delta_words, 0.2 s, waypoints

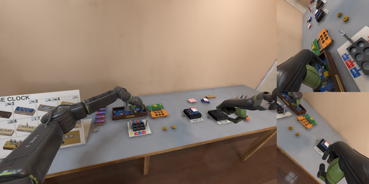R 420 360 344, 0 100 -1, -35 1 93, 4, tips 17 33 106, 18 61 108, 7 44 74, -10 40 66, -22 39 59. L -12 492 548, -6 97 23, -96 0 -28, 19, tips 15 -23 125, 15 -70 125, 7 -45 63, -10 -43 56, -22 -42 51. Base. Camera 1335, 0 52 85, 100 0 0

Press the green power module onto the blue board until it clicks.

R right 0t500500500i500500500m500500499r500499499l500500500 L right 0 tipleft 1 close 15t501482495i502518495m500500500r501501501l500500500 B500500500
